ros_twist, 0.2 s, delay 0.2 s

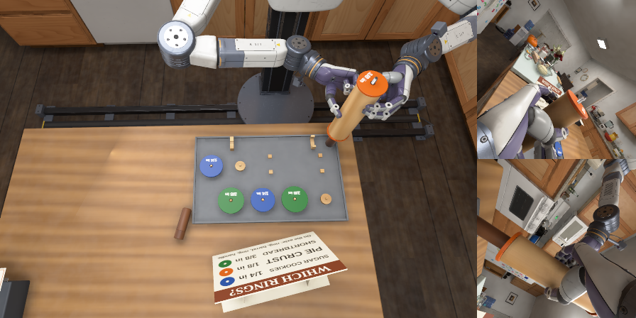R 545 59 211, 99 13 0, -13 99 1, 54, tips 14 13 124, 24 81 125, 6 81 126, -10 42 56, -22 42 51. L 548 63 287, 16 -99 0, -99 -16 0, 52, tips 15 -14 124, 24 -81 125, 6 -82 125, -10 -41 58, -21 -39 53. Base. Camera 920 -243 880, -35 1 -94, 3 100 0

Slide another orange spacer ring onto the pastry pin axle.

right_twist: {linear: {x: 0.000, y: 0.000, z: 0.000}, angular: {x: 0.00, y: 0.00, z: 0.00}}
right_gripper: {position: 0.075}
right_thumb: {thumb_x: 0.000, thumb_y: -0.052, thumb_z: -0.005}
right_index: {index_x: 0.000, index_y: 0.049, index_z: 0.000}
right_middle: {middle_x: 0.000, middle_y: 0.044, middle_z: -0.002}
right_ring: {ring_x: 0.001, ring_y: -0.004, ring_z: 0.016}
right_little: {little_x: -0.001, little_y: -0.004, little_z: 0.006}
left_twist: {linear: {x: 0.000, y: 0.000, z: 0.000}, angular: {x: 0.00, y: 0.00, z: 0.00}}
left_gripper: {position: 0.038}
left_thumb: {thumb_x: 0.000, thumb_y: 0.000, thumb_z: 0.000}
left_index: {index_x: 0.000, index_y: 0.000, index_z: 0.000}
left_middle: {middle_x: 0.000, middle_y: 0.000, middle_z: 0.000}
left_ring: {ring_x: 0.000, ring_y: 0.000, ring_z: 0.000}
left_little: {little_x: 0.000, little_y: 0.000, little_z: 0.000}
cmd_vel: {linear: {x: 0.000, y: 0.000}, angular: {z: 0.00}}
